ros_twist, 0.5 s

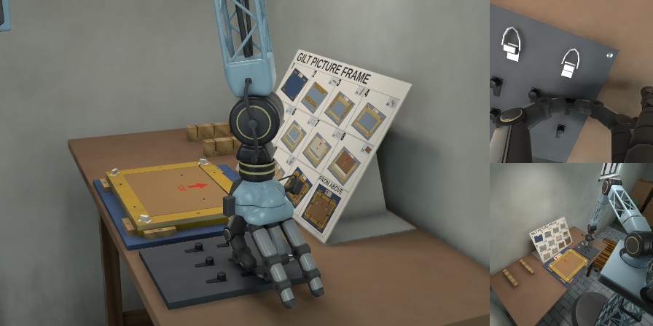R 499 -405 4, 0 0 -100, 18 -98 0, 10, tips 0 -19 157, 30 121 160, 0 14 160, -30 121 160. Base. Camera 26 -1308 538, 42 85 -31, 90 -45 0

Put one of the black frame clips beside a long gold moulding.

twist: {linear: {x: 0.008, y: 0.037, z: 0.065}, angular: {x: 0.00, y: 0.00, z: 0.00}}
gripper: {position: 0.000}
thumb: {thumb_x: 0.000, thumb_y: 0.005, thumb_z: 0.000}
index: {index_x: 0.000, index_y: -0.024, index_z: 0.015}
middle: {middle_x: 0.000, middle_y: -0.007, middle_z: -0.004}
ring: {ring_x: 0.000, ring_y: -0.022, ring_z: 0.015}
cmd_vel: {linear: {x: 0.000, y: 0.000}, angular: {z: 0.000}}
